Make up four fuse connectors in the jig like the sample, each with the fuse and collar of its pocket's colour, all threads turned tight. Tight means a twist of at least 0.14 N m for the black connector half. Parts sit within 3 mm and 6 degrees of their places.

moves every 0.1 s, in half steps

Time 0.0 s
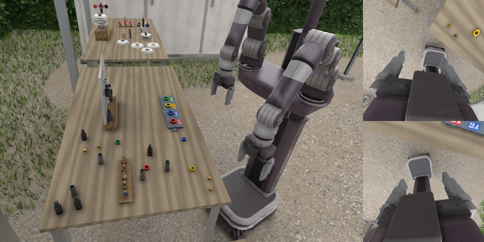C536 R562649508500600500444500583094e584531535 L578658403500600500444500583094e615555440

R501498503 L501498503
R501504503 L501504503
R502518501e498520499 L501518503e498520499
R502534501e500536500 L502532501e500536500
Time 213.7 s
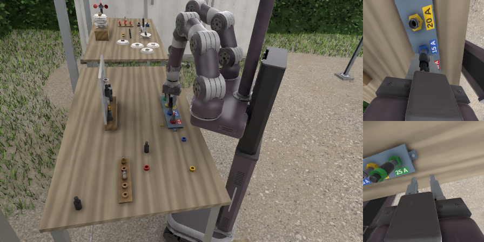C536 R504682600500600500490500600034e528563580 L503684539500600499594500467024e515564510

L503500502503602499500
L503500502503602499500
L503500502503604499500
L504500500503604499500
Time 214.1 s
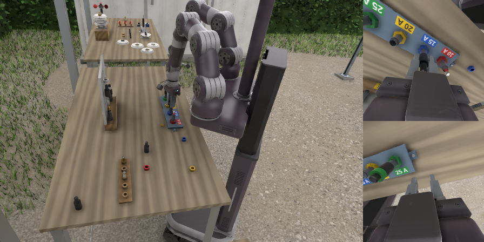C536 R504682600500600500490500600034e528563580 L503684539500600499544499410024e515564510

L504500500501604498500
L504500500501604498500
L504500500501604498500
L504500500501604498500
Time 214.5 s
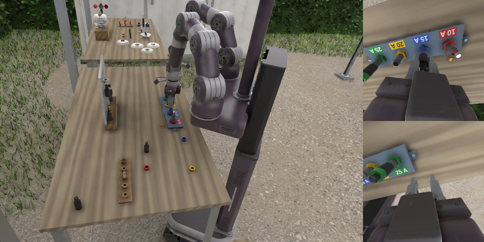C536 R504682600500600499490500600034e528563580 L503684540499600499469499405024e516564511

L504500500501604498500
L505500499502596497500
L504498498502560497500
L504498498501522498500
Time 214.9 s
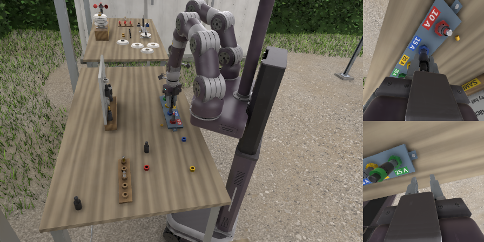C536 R504683600500600499490500600034e528563580 L503684540500600499418499442024e515564511

hold
hold
L504500498501478498511
L504500498503454499500
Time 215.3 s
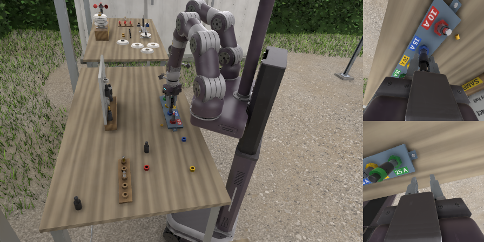C536 R504682600500600499490500600034e528563580 L503684540500600499420499439035e515564511

L503498499503428499500
L501498498501408498500
L502498497501398498500
L502498497500398500500
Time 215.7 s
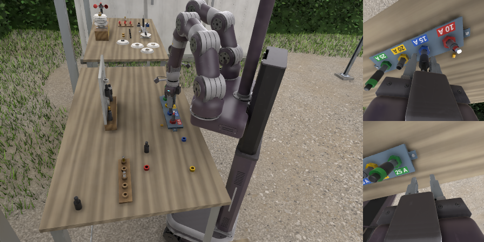C536 R504682600500600499490501600034e528563580 L503684540500600500472500404035e515564510

L501498498500398500500
L501500498500396500500
L502500497501396498500
L502498497501398498500
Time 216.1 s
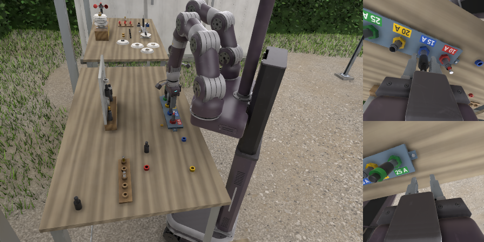C536 R504682600500600499490501600034e528563580 L504684540500600500547500411035e515564510

L499498497500398500500
L499498497500398500500
L501498498500398500500
L502498497500396500500
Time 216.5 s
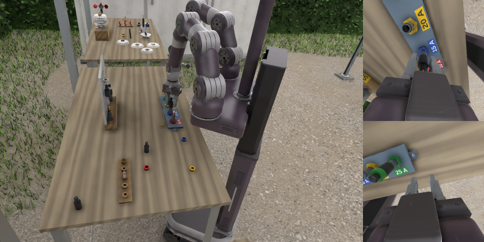C536 R504682600500600499490500600034e528563580 L503684540500600500595500468035e515564510

L502498497500396500500
L501498498501398498500
L501498498501398498500
L501500498500396500500
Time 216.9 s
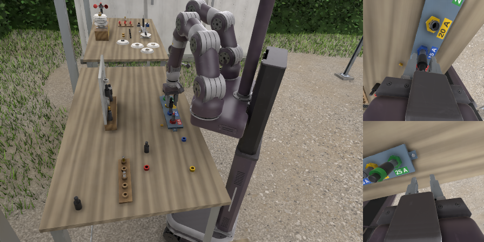C536 R504682600500600499490500600034e528563580 L503684540500600500590500543035e515564510

L502500497500396500500
L502498497500398500500
L501498498500398500500
L501498498502398501500
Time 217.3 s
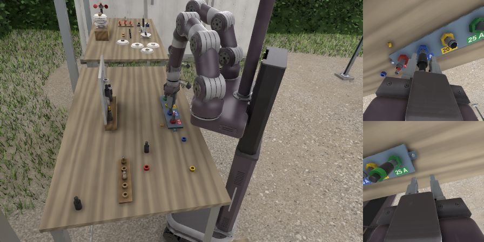C536 R504682600500600499490500600034e528563580 L503684540500600499535501594035e515564511

L501498498502398501500
L502498497501396498500
L502498497501396498500
L499498497500404500500
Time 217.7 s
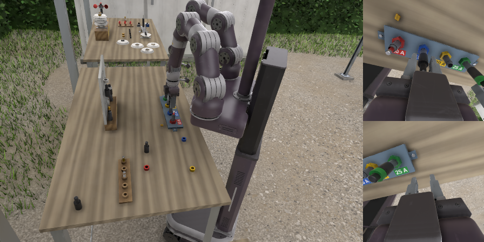C536 R504682600500600499490501600034e528563580 L504684540500600500460500592035e515564510

L501498498500440500500
L501500498
hold
hold
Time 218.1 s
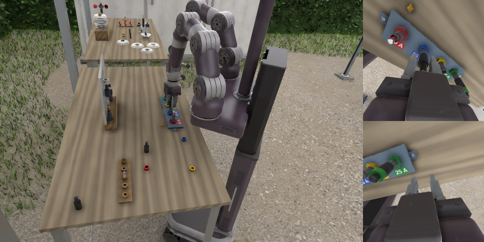C536 R504682600500600499490501600034e528563580 L503684540500600499437500578035e515564511

L501498498502520501465
L501498498502544501500
L502498497500572500500
L501498498500592500500
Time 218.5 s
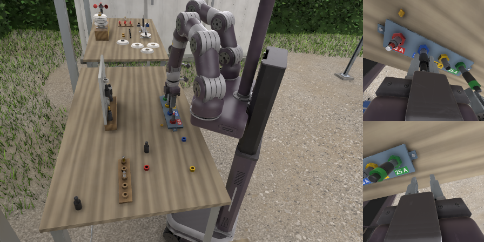C536 R504682600500600499490500600034e528563580 L504684540500600500464500593024e515564510

L501498498500600500500
L500498500500602500500
L500498500502604501500
L500498500502604501500
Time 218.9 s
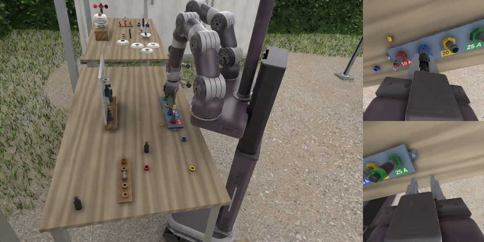C536 R504682600500600499490500600034e528563580 L504684539501600499538500593024e515564511

L500498500502602501500
L499498502502602501500
L501498503502604501500
L501498503503604502500
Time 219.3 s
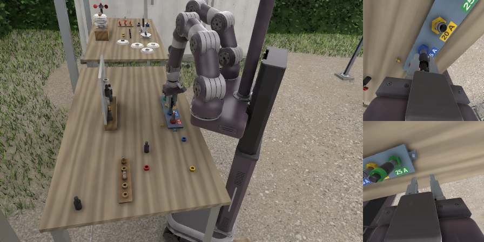C536 R504682600500600500490500600034e528563580 L503684539500600499591500541024e515564511

L501498503504602500500
L501498503503602499500
L501498503503604499500
L503498502503604499500
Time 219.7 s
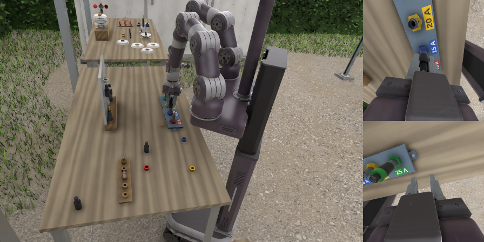C536 R504682600500600500490500600034e528563580 L503684539500600499594499466024e515564511

L503498502502602501500
L503498502502602501500
L502498501503604499500
L502498501503604499500
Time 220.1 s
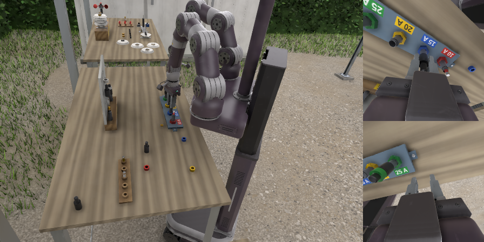C536 R504682600500600500490500600034e528563580 L503684539500600499544499410024e515564511

L502498501503602499500
L503498502501602498500
L503498502501604498500
L504498500503604499500
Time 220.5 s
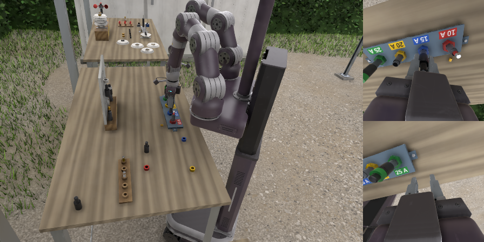C536 R504682600500600500490500600034e528563580 L503684540500600498469499405024e515564511

L503498499503604499500
L503498499503596499500
L503498499501560498500
L504498500501522498500
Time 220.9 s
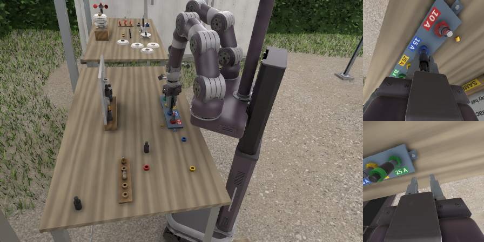C536 R504682600500600499490500600034e528563580 L503684539500600499419499442024e515564511

hold
hold
L503498499503478499511
L503498499503454499500
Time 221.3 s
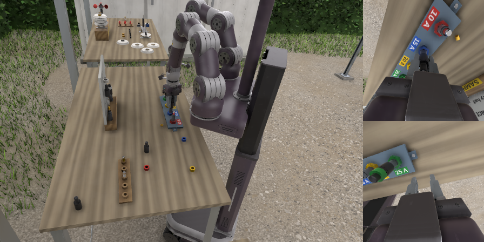C536 R504682600500600499490500600034e528563580 L503684540499600499421499439029e515564511

L503498499501428498500
L501500498501406498500
L501500498501396498500
L502498497500396500500
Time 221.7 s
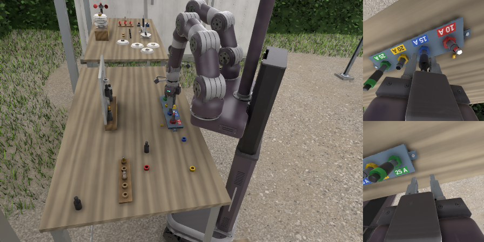C536 R504683600500600499490501600034e528563580 L503684540501600500483500401035e515564511

L501498498500398500500
L501498498500398500500
L501498498500396500500
L502498497500396500500
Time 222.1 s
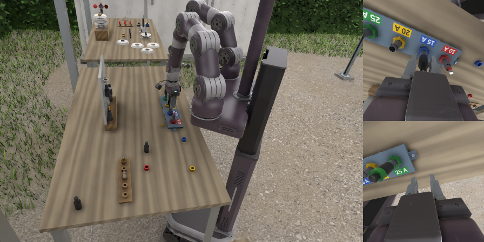C536 R504682600500600499490501600034e528563580 L503684540500600500548500412035e515564511

L502498497500396500500
L502498497500396500500
L501498498500396500500
L501500498500396500500
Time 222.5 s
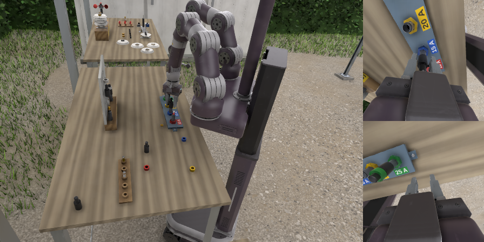C536 R504682600500600499490500600034e528563580 L504684540500600500596500471035e515564511

L499500497500396500500
L499498497502396501500
L502498497502396501500
L502498497501396498500
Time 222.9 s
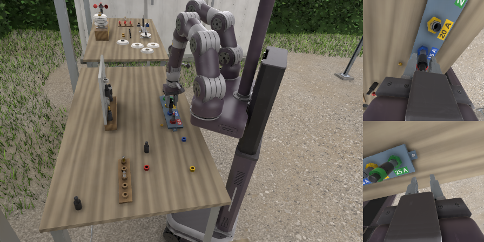C536 R504683600500600499490501600034e528563580 L503684540499600500589501546035e515564511

L501498498501396498500
L501498498500396500500
L502498497500398500500
L502498497501398498500
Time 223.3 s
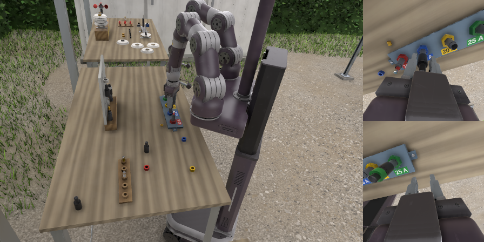C536 R504683600500600499490501600034e528563580 L503684540500600500531500595035e515564511

L501500498501396498500
L501500498500402500500
L501498498500438500500
hold
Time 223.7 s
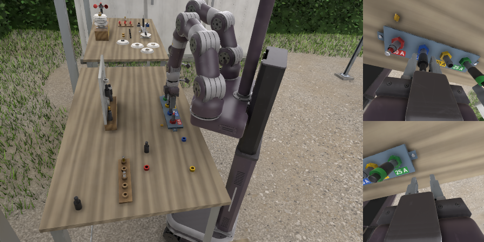C536 R504682600500600499490500600034e528563580 L504684540500600500467501594035e515564511

hold
hold
L499498497502520501465
L499498497502544501500
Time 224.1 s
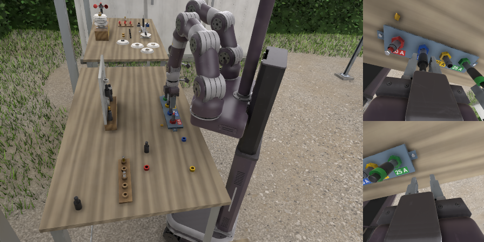C536 R504682600500600499490501600034e528563580 L503684540500600500471500596024e515564511

L502500497499572502500
L501500498499592502500
L500500500500602500500
L500500500500604500500
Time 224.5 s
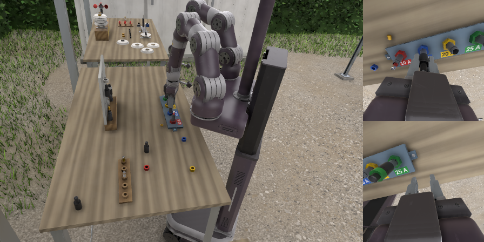C536 R504682600500600499490500600034e528563580 L504684540500600499533501594024e515564511

L500500500502604501500
L500500500502602501500
L500500500502602501500
L501500503502604501500
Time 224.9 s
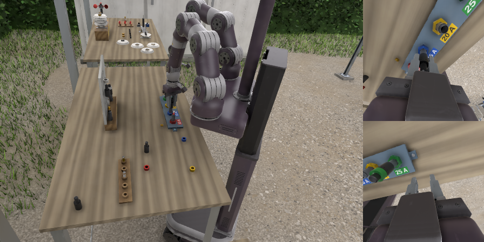C536 R504682600500600500490500600034e528563580 L503684539500600499589500545024e515564511

L501500503503604499500
L501500503503604499500
L502500504503602499500
L503500502503602499500
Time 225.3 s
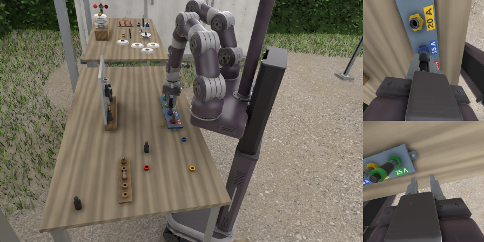C536 R504682600500600500490500599034e528563580 L503684539500600499595499470024e515564511

L503500502503604499500
L504500500503604499500
L503500499503604499500
L503500499502604501500
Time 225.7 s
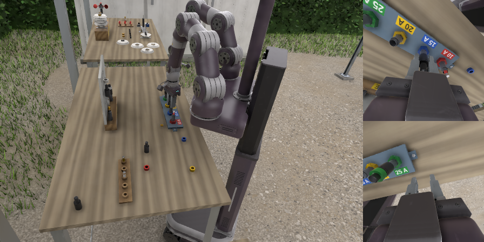C536 R504682600500600499490500600034e528563580 L503684540500600500538500408024e515564511

L503500499500602500500
L503500499500602500500
L502500501503604499500
L502500501503604499500
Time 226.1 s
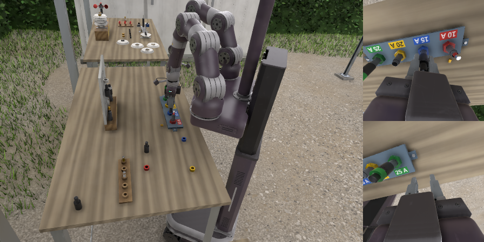C536 R504682600500600499490500600034e528563580 L503684539500600499473499404024e515564511

L502500501503604499500
L500500500502598501500
L500500500502566501500
L502500501
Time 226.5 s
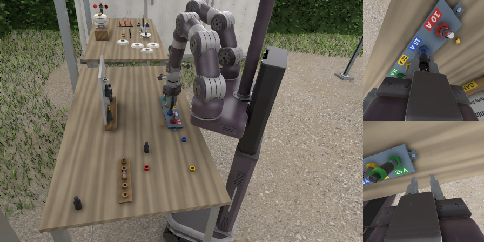C536 R504682600500600499490500600034e528563580 L503684539500600499421499438024e515564511

hold
hold
L502500501503478499500
L502500501503458499500
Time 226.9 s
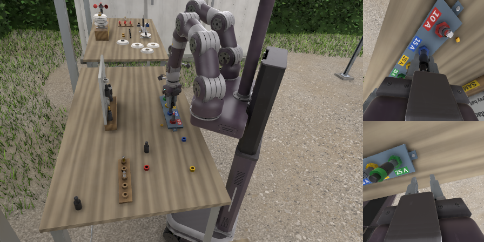C536 R504682600500600500490500600034e528563580 L503685539500600499424500435024e515564511

L502500501502466501500
L502500501502486501516
hold
hold
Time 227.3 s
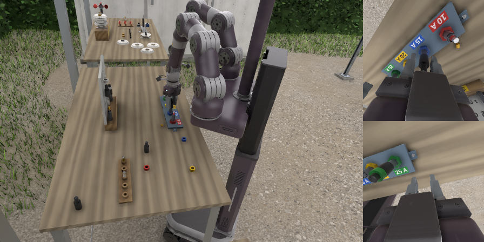C536 R504683600500600499490501600034e528563580 L503685540500600500434500425040e515565511

L502498497
L502494497500496500507
L502478497500486500500
L502458497500476500500
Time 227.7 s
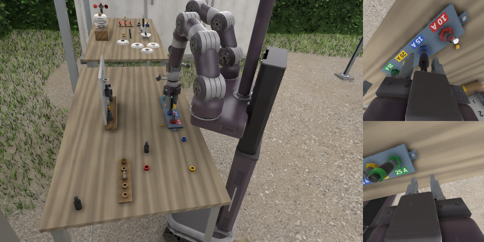C536 R504682600500600499490501599034e528563580 L503682540500600500440500420047e516561509

L502436497500470500500
L500416496500468500500
L493406484500470500500
L485408466498470499500
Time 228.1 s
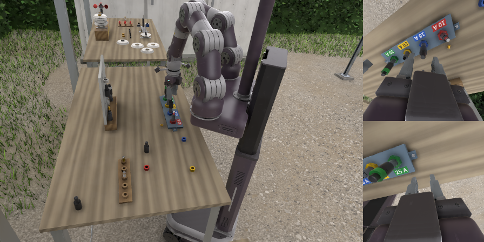C536 R504683600500600499490501599034e528563580 L503667539500600500457500410047e518552501

L469434438498468499500
L456466412500468500500
L450492399500468500500
L446506397498470499500
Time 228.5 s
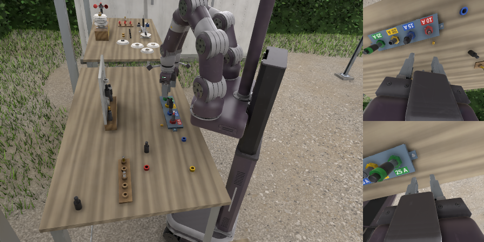C536 R504682600500600499490501599034e528563580 L494658523500600501479501402047e517543488

L447514396497470501500
L447516396497468501500
L449514397497468501500
L447514396499470502500
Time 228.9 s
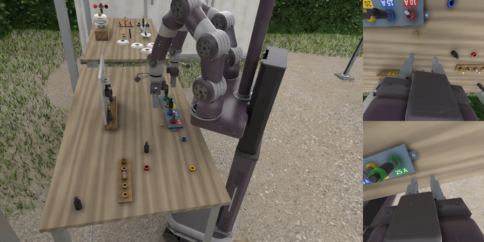C536 R504682600500600499490501600034e528563580 L483661501501600501502501400047e510543478

L447516396499470502500
L447516396497468501500
L446514397496468502500
L447514396496470502500
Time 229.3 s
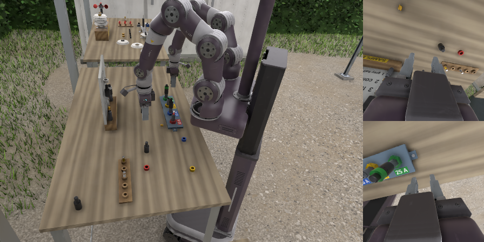C536 R504682600500600499490500600034e528563580 L472664480501600501525501403047e502545468

L449516397497470501500
L449516397497468501500
L447514396497468501500
L447514396496468502500
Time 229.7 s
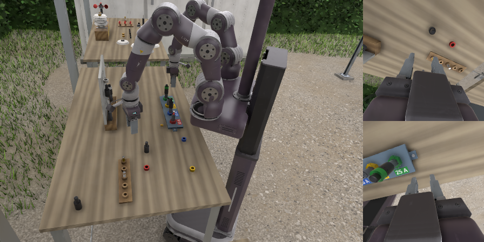C536 R504682600500600499490500600034e528563580 L460667459501600501546500411047e493549457

L447516396496470502500
L449516397497470501500
L449514397499468502500
L449514397499468502500
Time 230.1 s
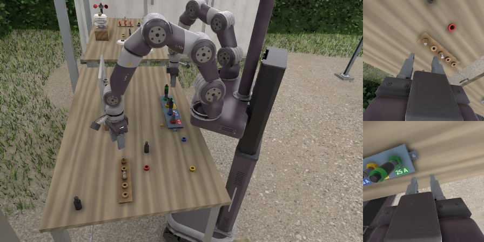C536 R504682600500600500490500600034e528563580 L449671437501600501565500424047e486555445

L449514397497470501500
L449514397497470501500
L448514398497468501500
L450516399497468501500
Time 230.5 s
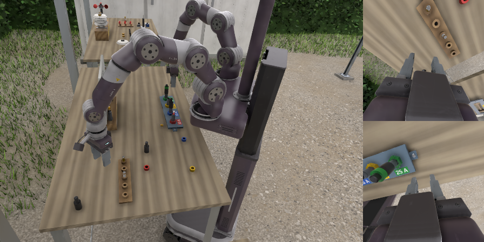C536 R504682600500600500490500600034e528563580 L438674416501600501581500441047e480564432

L451516398497468501500
L450516399499470502500
L454516409498470503500
L463518421496468502500
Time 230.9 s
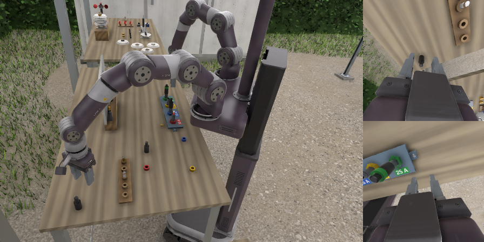C536 R504682600500600500490500600034e528563580 L427678396501600501592500461047e475577421

L472516440497468501500
L480514458499468502500
L488512477499468502500
L497510489499472502500
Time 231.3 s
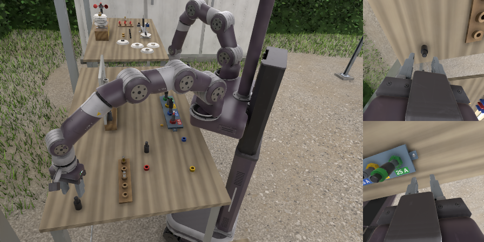C536 R504682600500600500490500600034e528563580 L422681386501600501599500484047e473588416

L500504496499482502500
hold
hold
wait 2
L503498502
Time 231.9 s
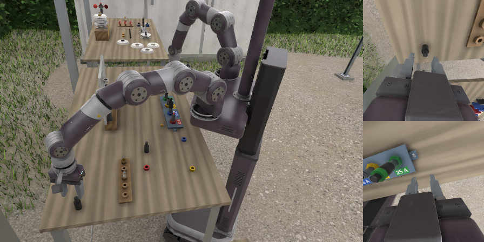C536 R504682600500600500490500600034e528563580 L421682385500600501600500492047e473589416

L504496505
hold
hold
hold
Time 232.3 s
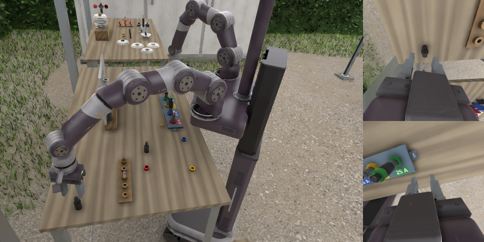C536 R504682600500600500490500600034e528563580 L422682386500600501600500492047e473588416

L508526502
L511556504
L510574503
L503570502
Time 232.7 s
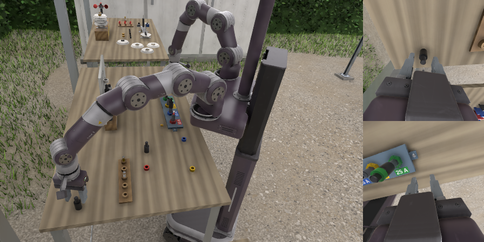C536 R504682600500600500490500600034e528563580 L423692386500600501600500492047e472595415

L502546501
L502518501
hold
hold
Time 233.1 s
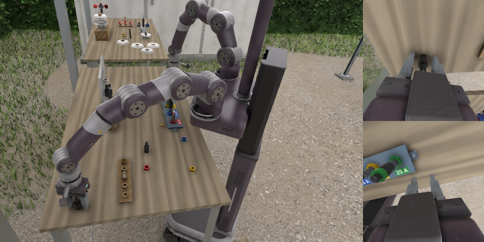C536 R504682600500600500490500600034e528563580 L423699386500600501600500492047e471600415

hold
L502498501500500500460
L502498501500500500460
L502498501500500500468
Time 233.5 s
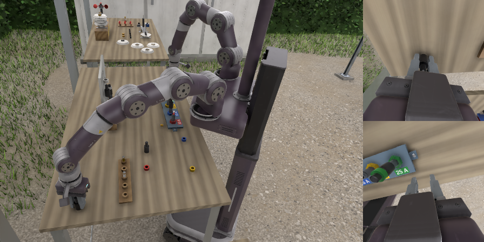C536 R504682600500600500490500600034e528563580 L423699386500600501600500492024e471601415

hold
L503494502
L503478502
L502456501
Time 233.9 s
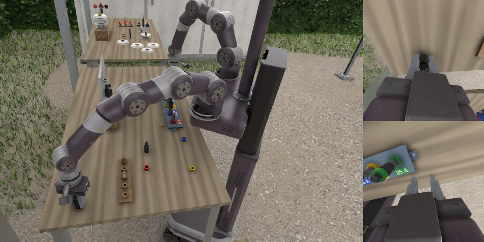C536 R504682600500600500490500600034e528563580 L423696386500600500600500492024e471599415

L503432502
L503414502
L506400506
L512396516500498500500
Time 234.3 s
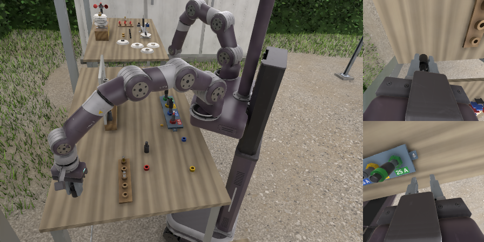C536 R504682600500600500490500600034e528563580 L423678387499600500600501492024e474585417

L524412546500486500500
L537438577501472498500
L545464598501464498500
L548484604501464498500
